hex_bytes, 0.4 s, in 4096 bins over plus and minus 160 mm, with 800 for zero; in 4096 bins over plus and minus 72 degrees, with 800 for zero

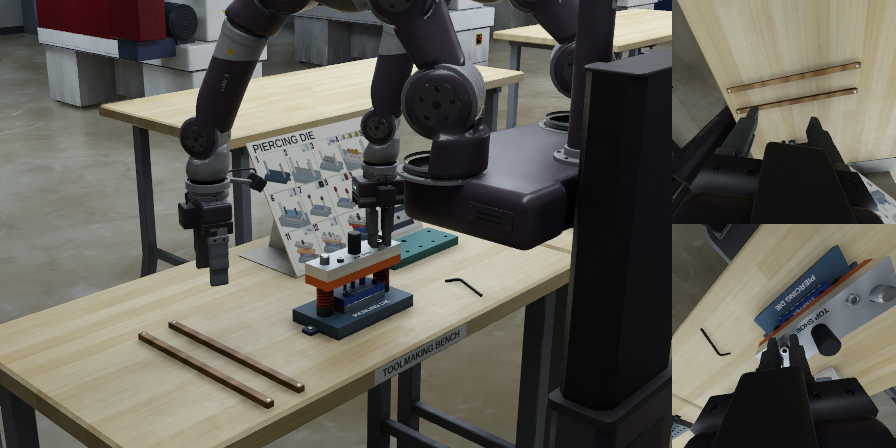R 80 592 1608, 0 100 0, -96 0 -28, 17. L -202 551 1361, -1 100 1, -41 -1 91, 70. Base. Camera 736, 0 33 94, 100 0 0

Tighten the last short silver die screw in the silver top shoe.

7ED7C97FD7FB80838EFFC800800800800800800417800800800
